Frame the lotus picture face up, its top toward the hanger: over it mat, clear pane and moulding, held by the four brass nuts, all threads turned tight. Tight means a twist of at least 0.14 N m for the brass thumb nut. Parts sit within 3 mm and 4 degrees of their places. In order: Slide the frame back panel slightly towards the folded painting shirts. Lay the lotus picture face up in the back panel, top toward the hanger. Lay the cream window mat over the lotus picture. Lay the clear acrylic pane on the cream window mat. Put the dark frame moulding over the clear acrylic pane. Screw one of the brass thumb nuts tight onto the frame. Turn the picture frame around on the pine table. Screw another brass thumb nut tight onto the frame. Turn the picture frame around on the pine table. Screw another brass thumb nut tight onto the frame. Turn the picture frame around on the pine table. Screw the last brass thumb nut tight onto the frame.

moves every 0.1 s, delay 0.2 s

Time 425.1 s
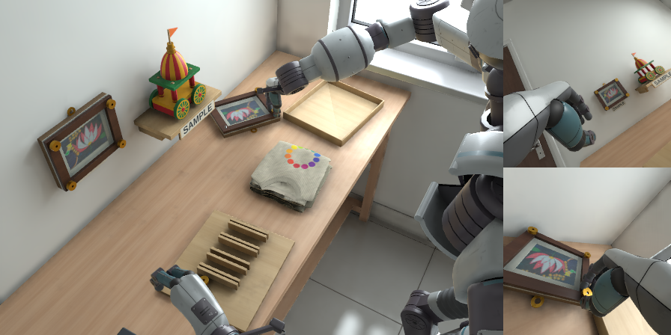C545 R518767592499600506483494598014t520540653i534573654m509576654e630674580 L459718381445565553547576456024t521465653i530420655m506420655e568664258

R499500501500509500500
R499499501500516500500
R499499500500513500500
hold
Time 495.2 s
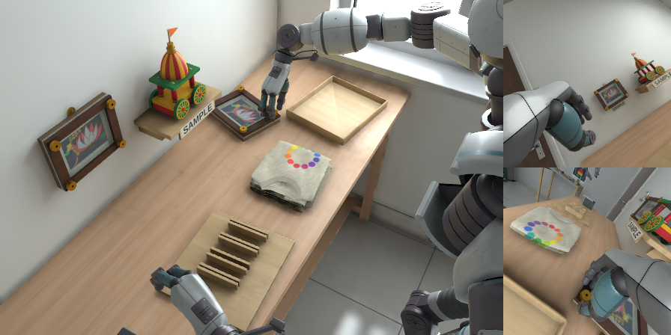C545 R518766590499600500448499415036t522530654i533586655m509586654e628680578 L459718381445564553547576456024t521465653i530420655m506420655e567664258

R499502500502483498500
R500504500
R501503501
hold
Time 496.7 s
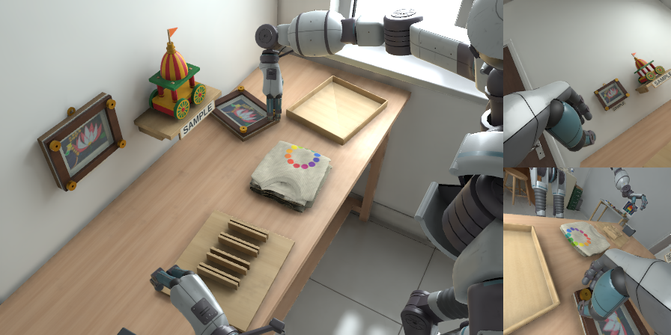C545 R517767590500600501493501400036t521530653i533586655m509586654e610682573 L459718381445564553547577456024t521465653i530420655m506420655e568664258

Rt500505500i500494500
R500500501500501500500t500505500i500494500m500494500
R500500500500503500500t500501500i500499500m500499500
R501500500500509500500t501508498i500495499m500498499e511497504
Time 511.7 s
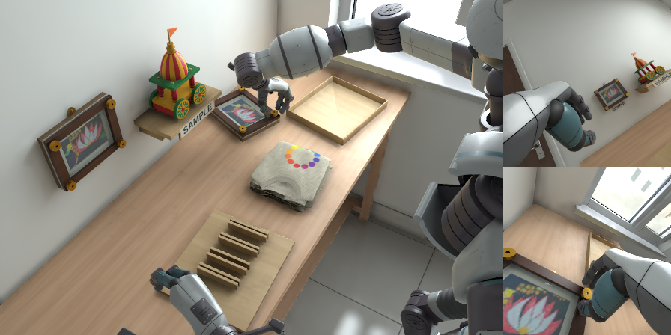C545 R517767590501600500578500563035t521531653i534586654m509587654e602675571 L459718381445564553547577456024t521465653i530420655m506420655e568664258

R501499500500451501500e542483516
R501501500499451500500t500499501
R501500500499451501500e545486512
R502500500499451501500
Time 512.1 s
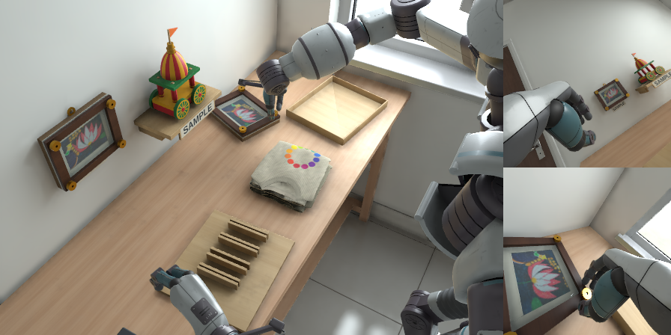C545 R517766590501600501517499599035t521531653i534586654m509586654e617668578 L459718381445564553547577456024t521465653i530420655m506420655e568664258

R501499500499452501500e543488507
R501500500499452501500
R500499501499454502500e530487504
R501501502498461502500
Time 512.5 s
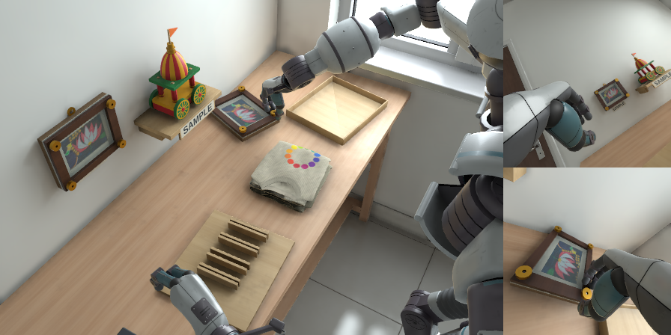C545 R517767589502600501448500586036t521530653i534586654m509586654e634663582 L459718381445564553547577456024t521465653i530420655m506420655e568664258

R500500502498471502500
R500502502500484504500
R501505501502494506500
R501505500
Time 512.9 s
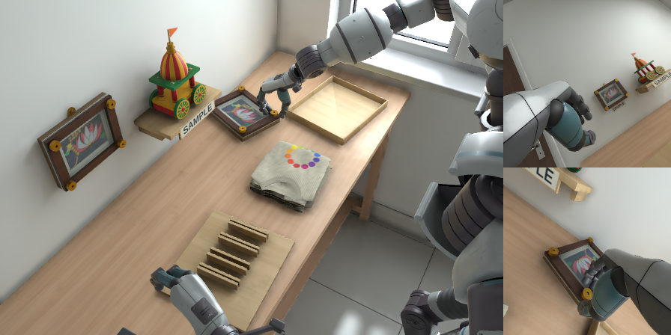C545 R517767590501600501410500544036t521530653i534586654m509586654e642658584 L459718381445564553547577456024t521465653i530420655m506420655e568664258

Rm500501501
R500503500
hold
Rt500502500
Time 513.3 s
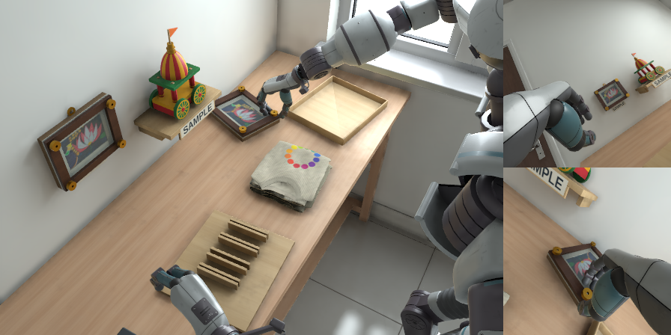C545 R517767590495600503408494539036t521530653i534586654m509586654e645660584 L459718381445564553547577456024t521465653i530420655m506420655e568664258

R501501500499501500500t500506500i500497501m500497501
R501500500t500509500i500493501m500493501
R501500500t500511500i500490500m500490500
Rt500505500i499494500m500489500
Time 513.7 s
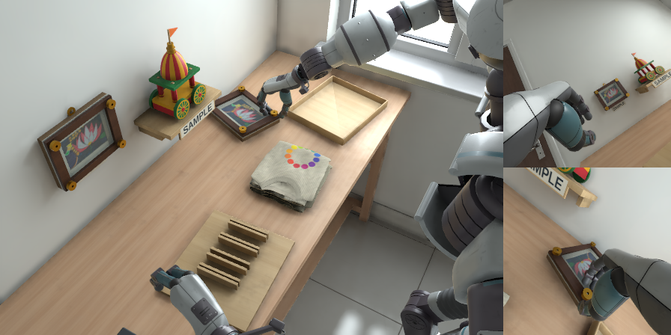C545 R517767590495600503408494539034t521532653i534586654m509586654e646660584 L459718381445564553547576456024t521465653i530420655m506420655e568664258

R501501501500502500500t500500499i499498500m500495500
R502501501500504500500t500506498i499495498m500499499
R502502500499509500500t502519494i499491497m500494496
R500501500499515500500t503529490i498486495m499489494e496505499
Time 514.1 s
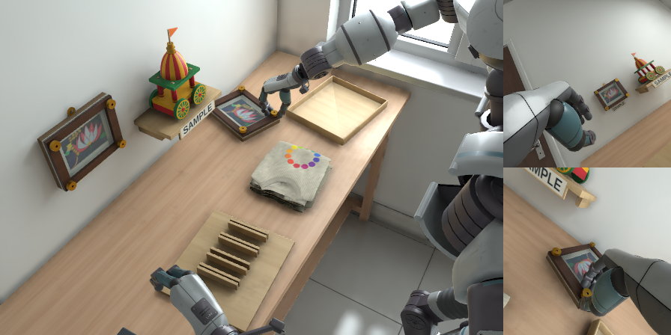C545 R517767590494600503409494540020t521537654i534579655m509576655e646660584 L459718381445564553547577456024t521465653i530420655m506420655e568664258

R499500500500512500500t503530489i498486496m499486494
Rt504527491i498487496m499487495
Rt503521493i499490497m500490496
Rt503524491i498489496m500489495
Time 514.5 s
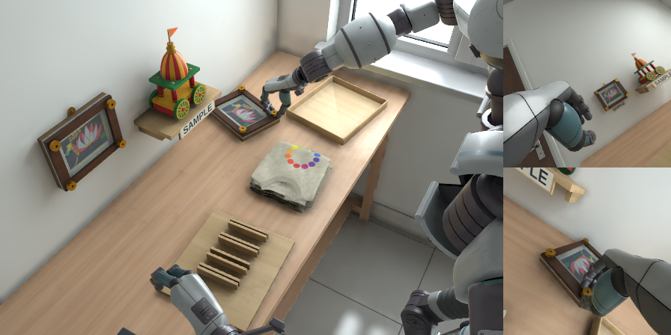C545 R518767590495600503416494554014t521542652i533576654m509576654e646662583 L459718381444564553547577456024t521465653i530420655m506420655e568664258

R500500501500502500500t503523492i498490497
R500501500500511499500t503520493i498491497m499491496
R499500500500521500500
R499500499500519500500t504522492i498490496m499489495
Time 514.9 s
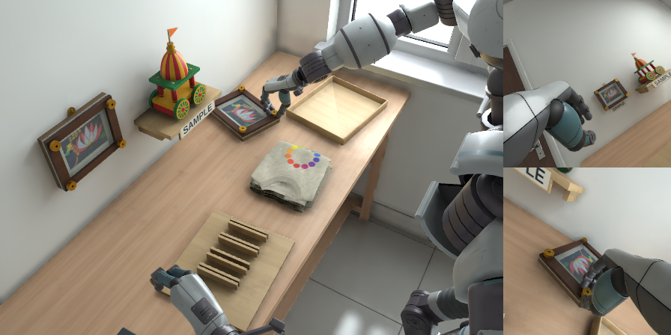C545 R518767590495600503418494556014t521542653i534576654m509576654e646662583 L459718381445564553547577456024t521465653i530420655m506420655e567664258

R499500499501511500500t505525491i498488496m499487495
Rt506528489i497487495m499485493
hold
hold
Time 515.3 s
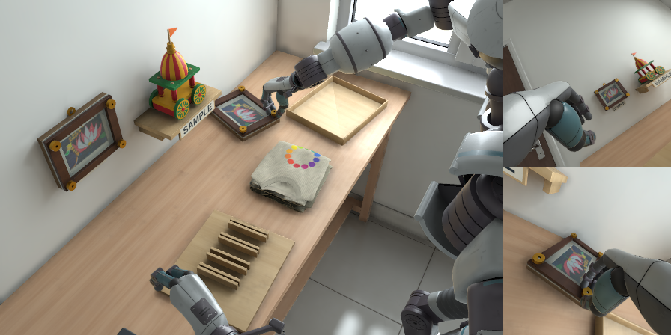C545 R518767590496600505432494573014t520542652i534575654m508577654e643665583 L459718381445564553547576456024t521465653i530420655m506420655e567664258

hold
R500500500500510500500e491500500
R500500500500518500500
R499500499500514500500
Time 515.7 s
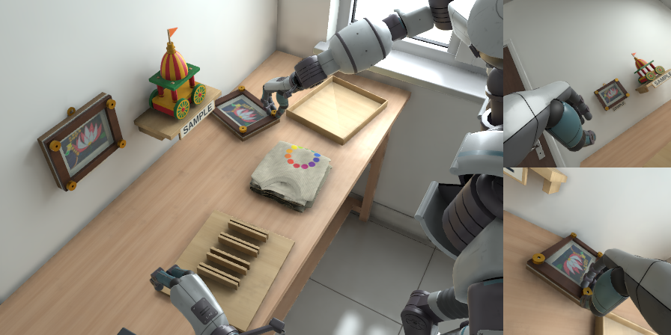C545 R518767590496600505433494574013t521542652i533575654m508576654e642666583 L459718381445564553547577456024t521465653i530420655m506420655e567664258

hold
hold
R500500501500501500500
hold
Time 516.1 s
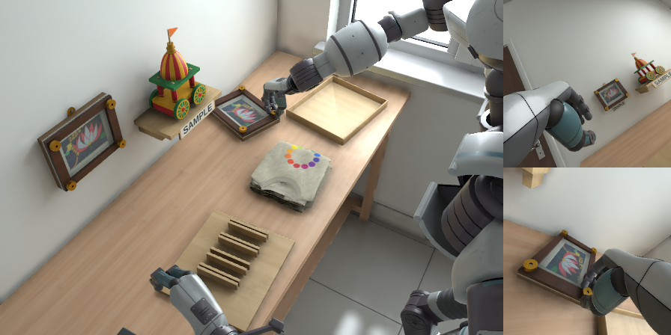C545 R518767589497600505445494583013t520542652i533575654m508576654e639666582 L459718381445564553547576456024t521465653i530420655m506420655e568664258

R500500500500502500500
R500500500500509500500
R500500500500515499500
R499500500500512499500
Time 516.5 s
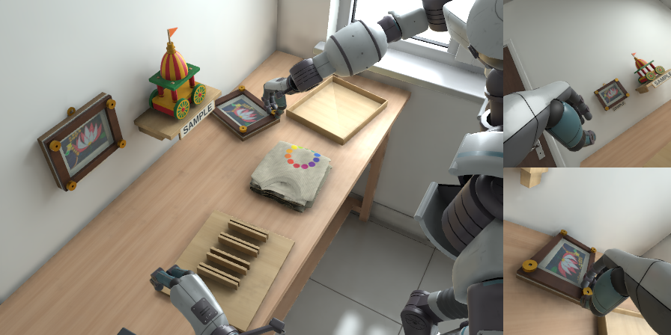C545 R518767590497600505447494585013t520542652i533575654m508576654e638667582 L459718381445564553547577456024t521465653i530420655m506420655e568664258

hold
R500500500
hold
hold
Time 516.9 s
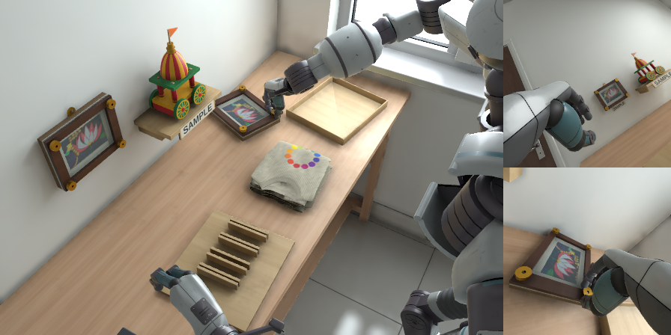C545 R518767590498600505459495591013t519542652i533575654m508576654e635668582 L459718381445564553547576456024t521465653i530420655m506420655e568664258

hold
hold
R500500501
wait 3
R500500500500509500500e491499499
R500500500500515500500
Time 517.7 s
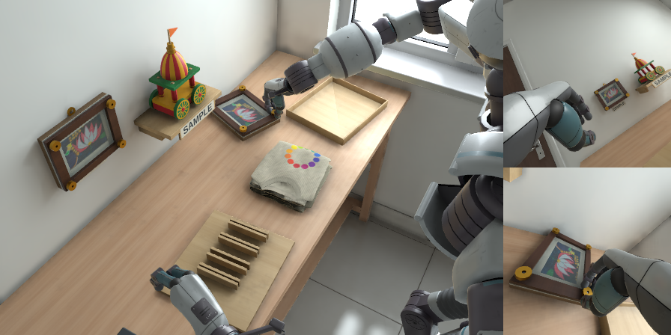C545 R518767590498600505459495591013t519542652i533575654m508576654e635668582 L459718381445564553547577456024t521465653i530420655m506420655e568664258

R499500500501512500500t508528490
R499500500
hold
hold
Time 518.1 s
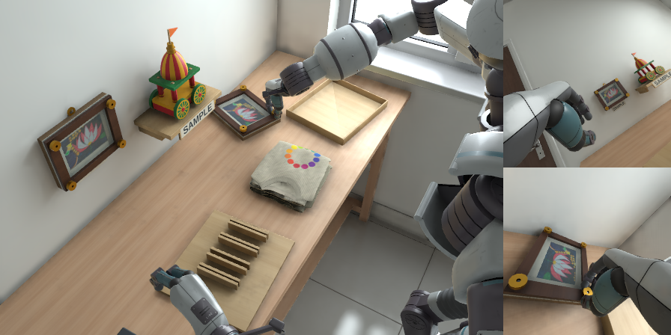C545 R518767590498600506472494596013t519542652i533575654m508577654e631669581 L459718381445564553547576456024t521465653i530420655m506420655e568664258

R499500500500508500500
R499500500500515500500
R499500500500512500500
Rt511528489
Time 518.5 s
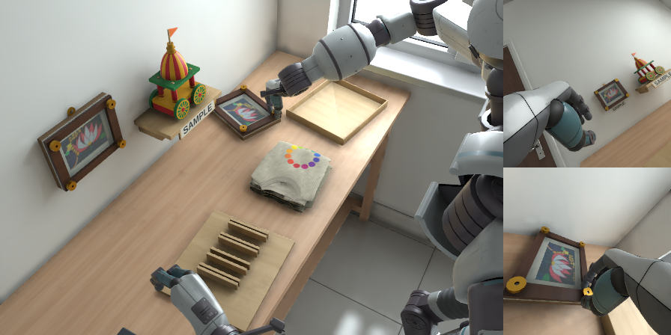C545 R518767590499600506479494598013t518542652i533574653m508577654e630669581 L459718381445564553547577456024t521465653i530420655m506420655e568664258

hold
hold
Rt506515496i499494498m500492497
Rt499500500i500499500m500499500
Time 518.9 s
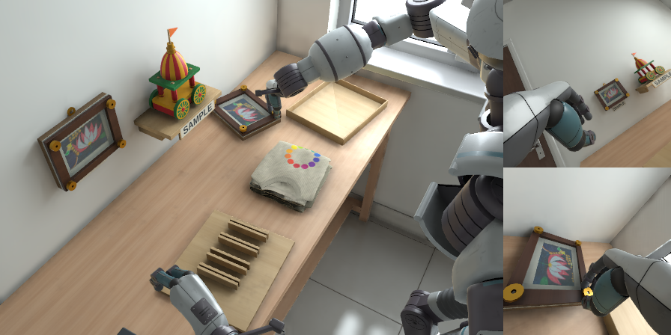C545 R518767590499600506485494599013t517542652i533574653m508577654e627670580 L459718381445564553547577456024t521465653i530420655m506420655e568664258

Rt500499500i500501500m500501500
hold
R500500500t501500500i500502500m500501500
Rt501500500
Rt502495500i500505500m500505500
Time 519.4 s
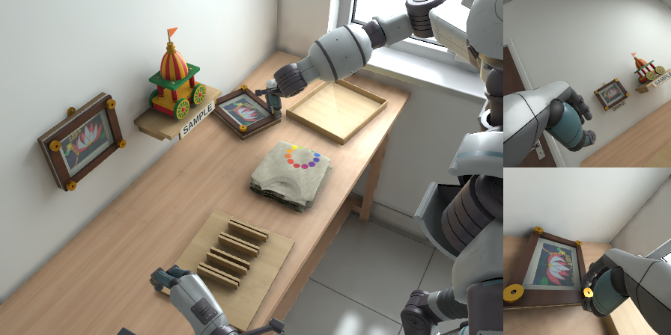C545 R518767590499600506486494599017t515539653i534575653m508579654e627670580 L459718381445564553547576456024t521465653i530420655m506420655e568664258

Rt504489500i500511501m500510500
Rt505488500i500514501m501509500
Rt504493500i500508500m501505500
Rt502498500i500501500m501500500
hold
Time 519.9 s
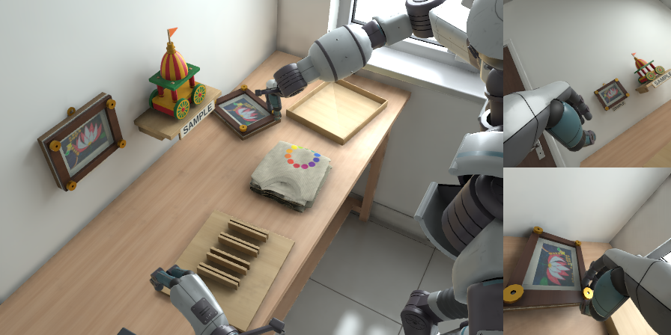C545 R518767590499600506486494599036t519530653i534586654m508588654e627670580 L459718381445564553547576456024t521465653i530420655m506420655e568664258

hold
hold
hold
R500499500
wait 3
